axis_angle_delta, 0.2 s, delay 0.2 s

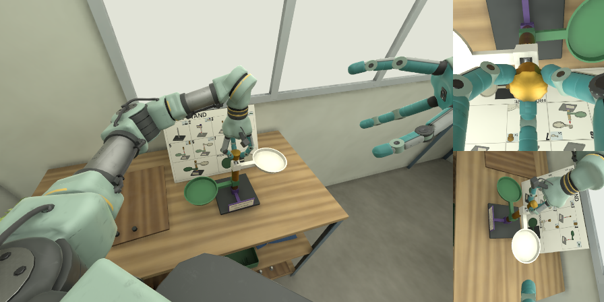R 464 -73 1353, -9 84 -54, 95 24 20, 142, tips 0 -82 147, 71 41 147, -71 41 147. L 534 202 1093, 0 0 -100, -92 39 0, 28, tips 0 22 145, 19 -11 146, -20 -12 146. Base. Head 25 42. Camera 103 36 1519, 67 31 -67, 42 -91 0

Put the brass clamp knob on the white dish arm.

right position: 0.0 -0.1 0.0
left position: 0.3 -0.1 -1.5; rotation: -0.22 0.94 -0.26 1.4; gripper: 1.3; thumb: 0.0 -2.4 -1.3; index: -3.0 1.8 -2.1; middle: 3.0 1.8 -2.1
base: 0.0 0.0 0.0
head: 0.2 -0.1
